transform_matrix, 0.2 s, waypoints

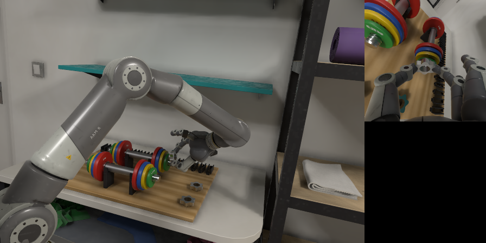R 614 -128 137, 23 80 -56, 76 21 61, 33, tips 0 -30 175, 30 95 176, 0 26 177, -30 95 176. Base. Camera -299 -486 522, 91 34 -24, 37 -92 9
matrix: -0.604 0.764 0.226 0.614 0.563 0.209 0.800 -0.128 0.564 0.610 -0.556 0.137; gripper: 0.033; thumb: 0.000 -0.030 0.175; index: 0.030 0.095 0.176; middle: 0.000 0.026 0.177; ring: -0.030 0.095 0.176
base: 0.000 0.000 0.000

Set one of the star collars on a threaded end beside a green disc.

matrix: -0.607 0.764 0.217 0.635 0.466 0.120 0.877 -0.145 0.644 0.633 -0.429 0.113; gripper: 0.018; thumb: 0.000 0.001 0.162; index: 0.030 0.095 0.177; middle: 0.000 -0.017 0.156
